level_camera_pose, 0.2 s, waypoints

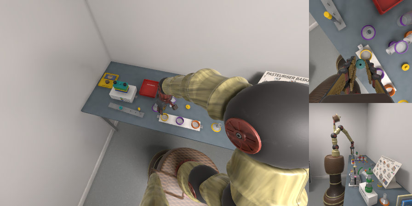R 55 717 328, -1 100 0, 71 1 71, 26. Base. Camera 892, 0 88 47, 100 0 0
R514679332499600500571501571026 B500500500

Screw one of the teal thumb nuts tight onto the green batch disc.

R528679328500600500575500566021
